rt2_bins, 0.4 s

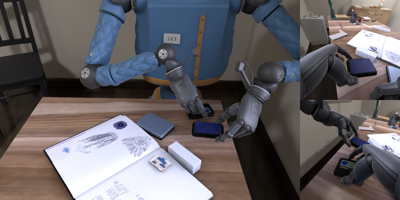R 415 44 41, -11 47 -87, 99 13 -6, 37, tips 17 10 124, 27 81 125, 6 45 63, -14 43 56. L 536 89 57, -8 -63 -77, -100 2 8, 37, tips 16 -10 124, 27 -82 125, 6 -45 64, -14 -43 56. Camera 1109 -91 570, -82 -4 -58, -4 100 -1

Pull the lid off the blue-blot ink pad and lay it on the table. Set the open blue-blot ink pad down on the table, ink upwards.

0 128 131 110 128 128 128 197 128 128 128 128 128 128 128 128 128 128 128 128 133 130 125 127 128 116 198 128 128 128 128 128 128 128 128 128 128 128 128
